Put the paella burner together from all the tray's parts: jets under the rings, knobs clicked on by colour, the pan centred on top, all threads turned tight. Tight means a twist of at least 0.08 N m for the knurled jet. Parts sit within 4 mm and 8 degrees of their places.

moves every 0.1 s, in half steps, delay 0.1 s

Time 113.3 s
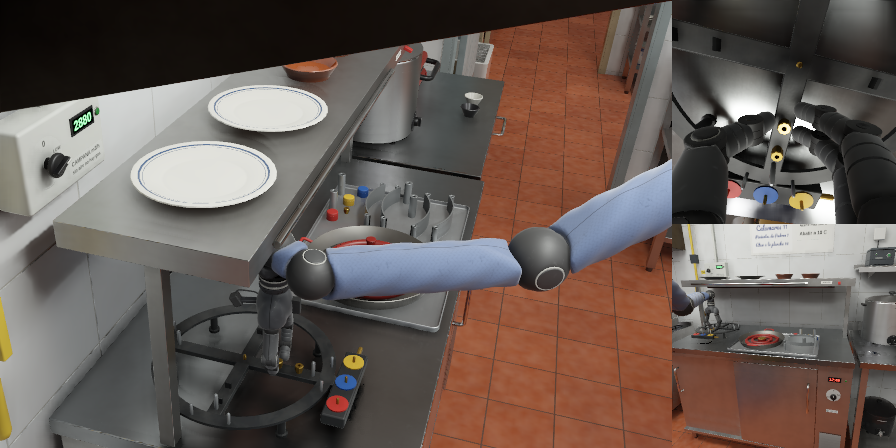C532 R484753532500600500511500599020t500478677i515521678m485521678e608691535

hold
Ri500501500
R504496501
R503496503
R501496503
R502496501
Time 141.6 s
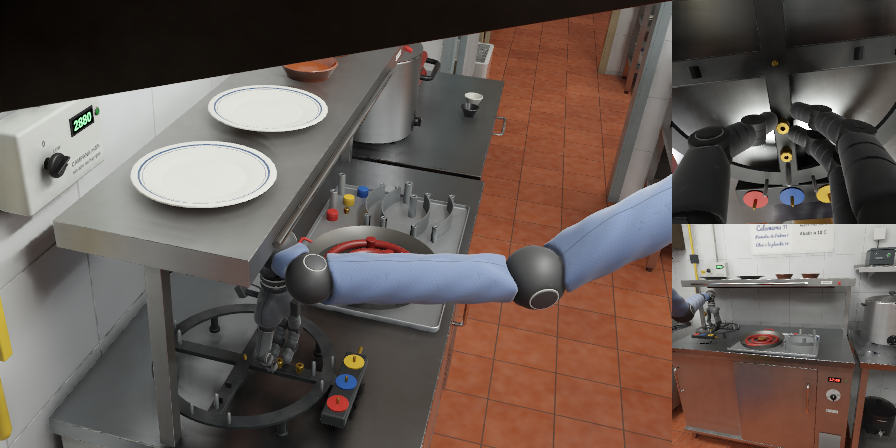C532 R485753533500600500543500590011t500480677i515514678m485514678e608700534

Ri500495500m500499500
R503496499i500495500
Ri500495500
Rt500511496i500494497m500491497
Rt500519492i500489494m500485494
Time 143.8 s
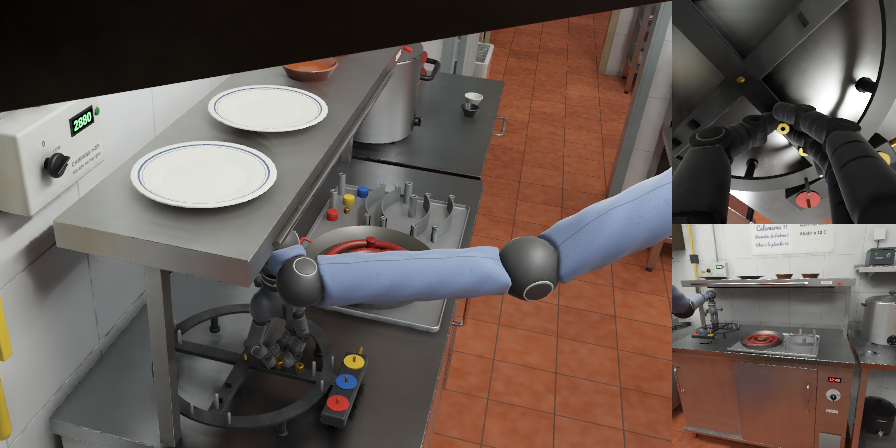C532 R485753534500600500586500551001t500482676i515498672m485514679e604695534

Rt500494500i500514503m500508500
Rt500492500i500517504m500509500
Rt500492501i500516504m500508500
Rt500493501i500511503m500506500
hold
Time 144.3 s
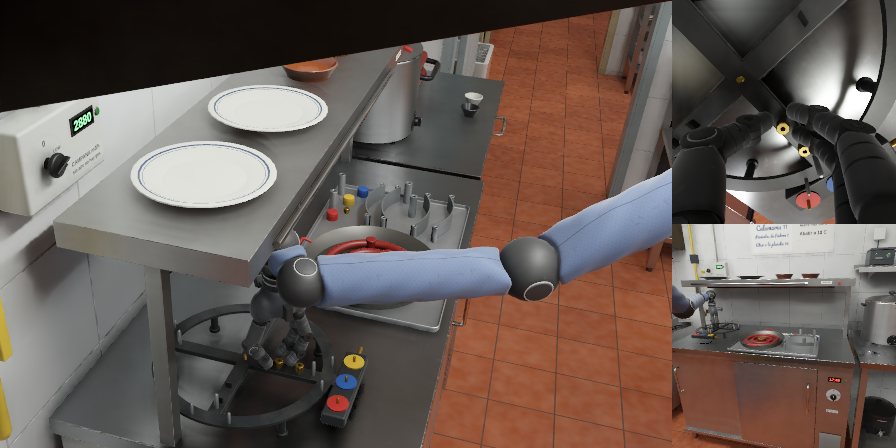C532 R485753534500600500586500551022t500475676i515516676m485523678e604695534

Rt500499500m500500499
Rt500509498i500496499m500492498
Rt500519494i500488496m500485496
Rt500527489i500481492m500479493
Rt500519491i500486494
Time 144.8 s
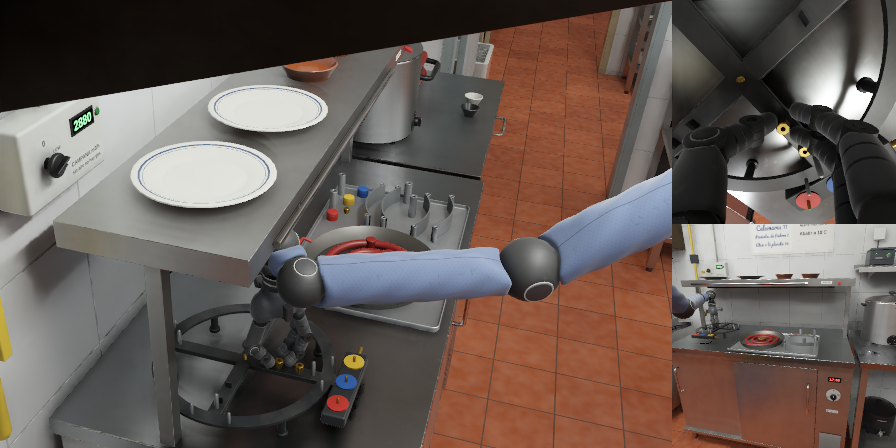C532 R485753534500600500586500552005t500485673i515509674m485514675e604695533

Rt500492504i500512504m500508503
R507490505502500501500t500489505m500509504
R506480524510490508500t500488505m500510504e512516519
R508472548517480513500t500494502m500504501e529536543
R519472571524472517500t500501500m500499500
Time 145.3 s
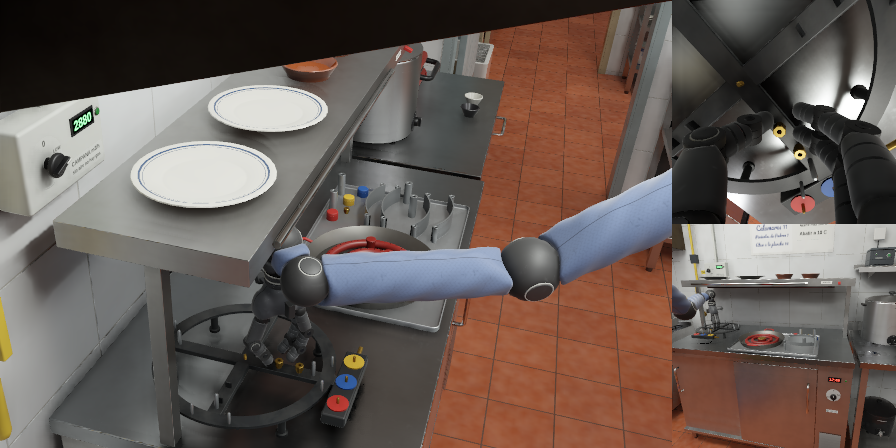C532 R486751539495600506582500558025t500474678i515520678m485523679e608700540

R530472588527470520500t500503499m500498499
R543480597526470522500m500498499
R550482601523472523500
R557488606521474525500
R562492610519476524500
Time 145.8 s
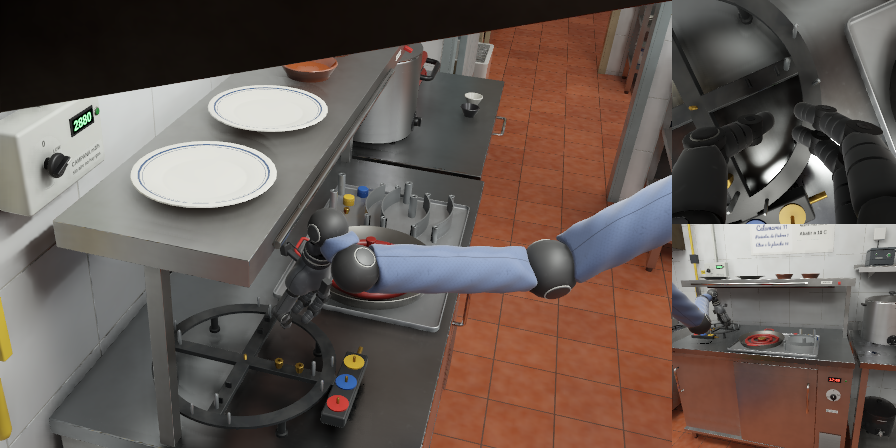C532 R495746565471593523564501577021t500477677i515521678m485521678e629717563

R566496611517480523500
R568498612516482525500
R566498609517484523500
R566500609517486523500
R565498607516488521500e570552372
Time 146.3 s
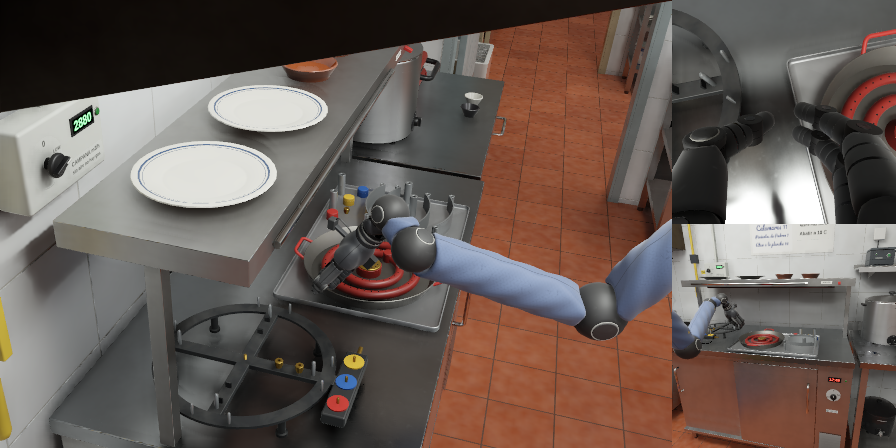C532 R511744594448581527549502587021t500477677i515521678m485521678e656738549

R566502605514488520500e551534372
R560500597513490517500e525516384
R553502581512492515500e503500399
R532502546507496509500e495496438
R515502516e497498478
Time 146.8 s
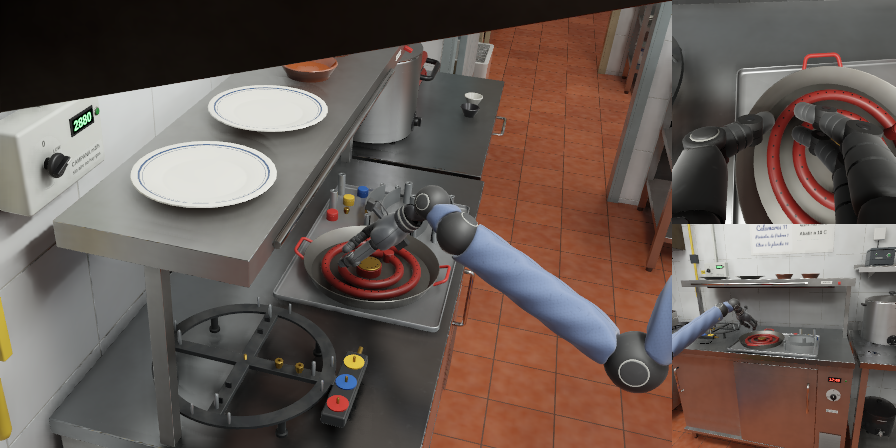C532 R524745617436571528541501591021t500477677i515521678m485521678e662741522

Re501500498
R503498499502500501500
hold
hold
hold
hold
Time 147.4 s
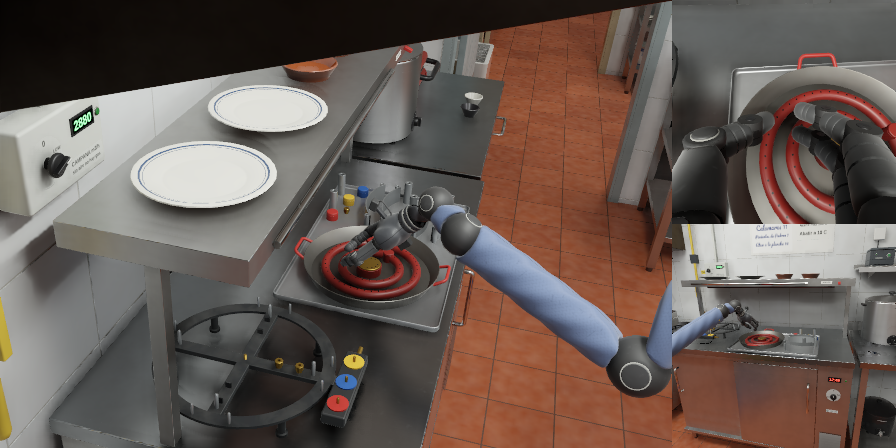C532 R524745617436571529541500591021t500477677i515521678m485521678e663741522

hold
R501496496
hold
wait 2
B501498501
B505490505
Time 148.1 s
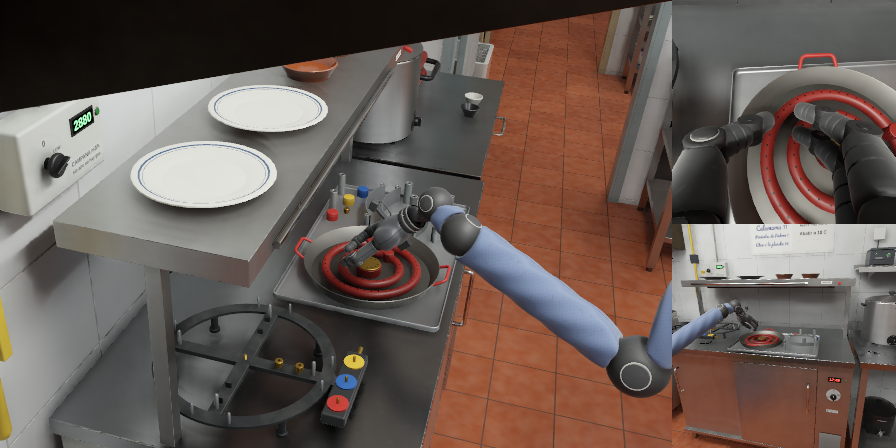C532 R524745617436571529541500591021t500477677i515521678m485521678e663741522

B510479509
B515469514
B518462517
B520458519
B519458519
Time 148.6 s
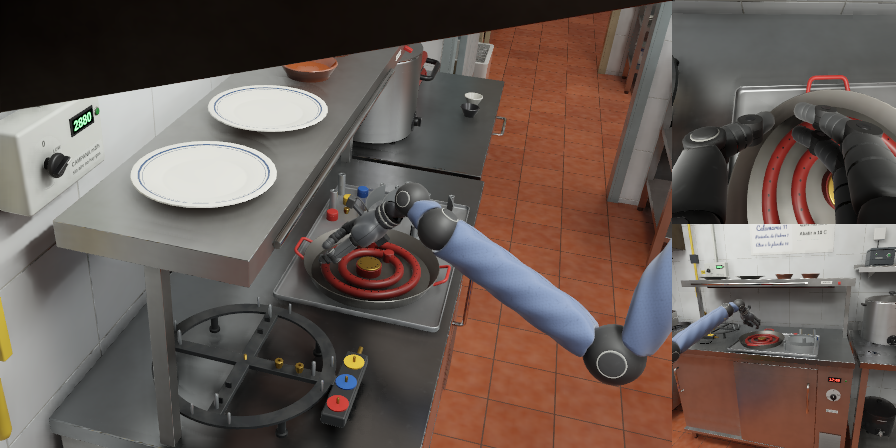C532 R506746621434571525536500593021t500477677i515521678m485521678e650741533

B517462517
R507490494 B514471513
B509482508
hold
hold
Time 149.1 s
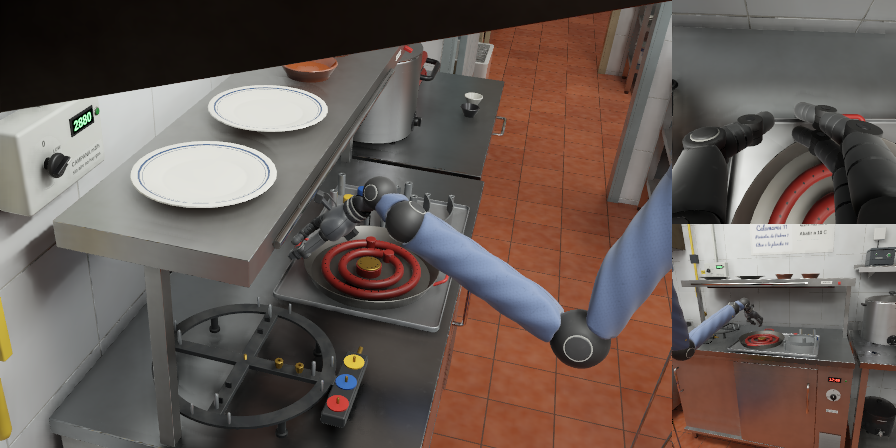C532 R492745623433571522532500595021t500477677i515521678m485521678e641742541

hold
hold
hold
hold
hold
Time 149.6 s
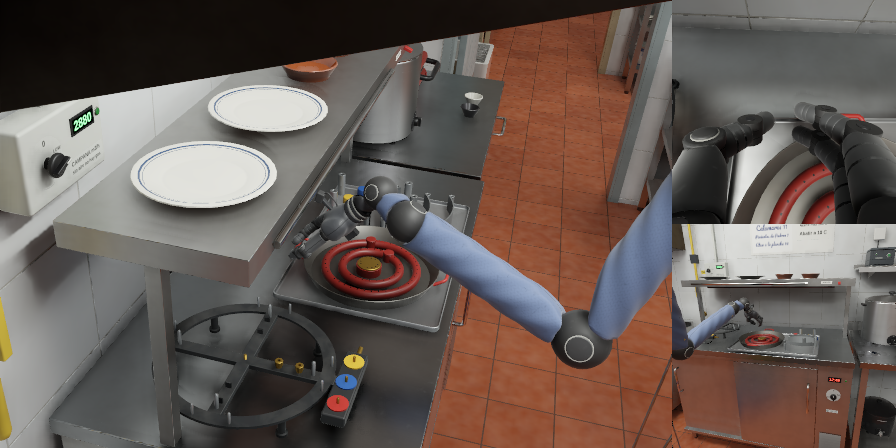C532 R493745623433571522532500595021t500477677i515521678m485521678e640741541

hold
R515494523486512503500t500501500
R526496552472522507500
R531496571462530510500
R535498579456536509500
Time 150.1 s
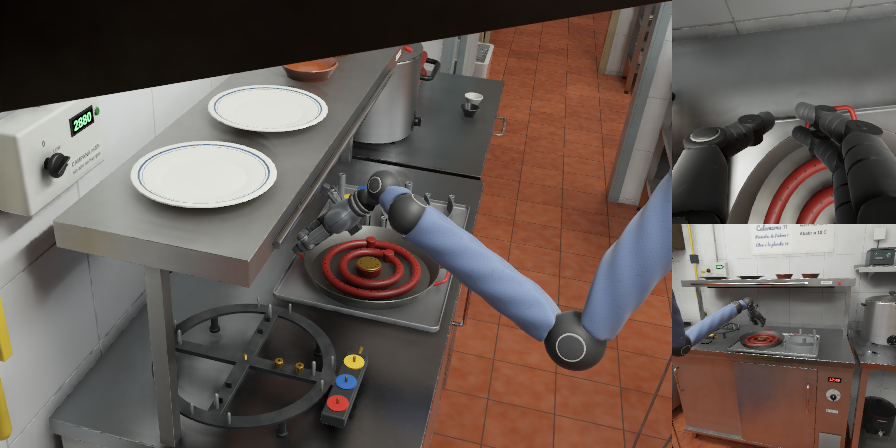C532 R497745632433572519544518588020t500478677i515521678m485521678e630736532

R539498585453540506500
R542496590452542504500
R542494594451544501500
R542494594451544499500
R543492597453546495500
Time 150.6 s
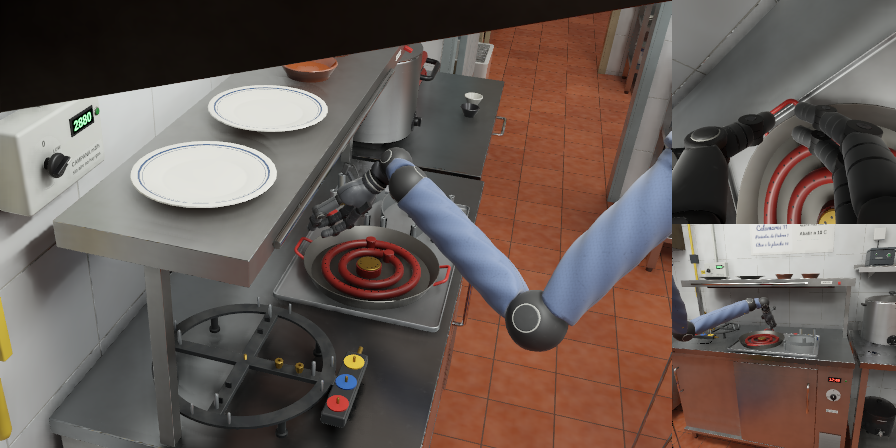C532 R507746656435575510569552550020t500478677i515521678m485521678e611725538

R542494596453548494500
R542494596454548492500
R540496594454548492500
R540496594455550490500
R539494591457550489500
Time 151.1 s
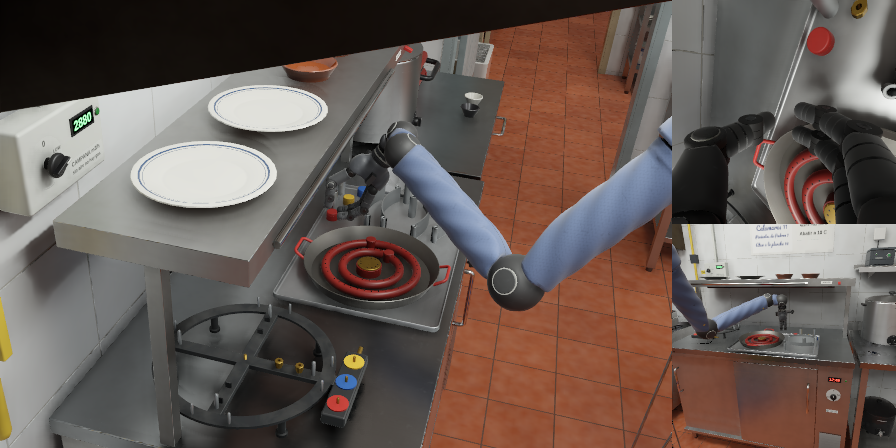C532 R517746681443582503582557491020t500478677i515521678m485521678e610724570

R538496593461552486500
R535498590463552484500
R531500584466552483500
R525500577467550479500
R512502566474550473500
